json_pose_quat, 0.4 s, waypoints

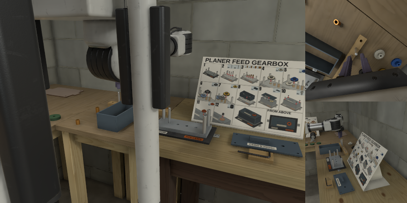R 697 295 118, 1 1 -100, 70 71 1, 26. Base. Camera -257 -343 399, 86 41 -31, 42 -91 -1
{"arm": {"position": [0.697, 0.295, 0.118], "rotation": [0.002, 0.380, 0.925, 0.005], "gripper": 0.026}, "base": [0.000, 0.000, 0.000]}

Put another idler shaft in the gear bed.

{"arm": {"position": [0.698, 0.296, 0.071], "rotation": [-0.002, 0.380, 0.925, 0.000]}}
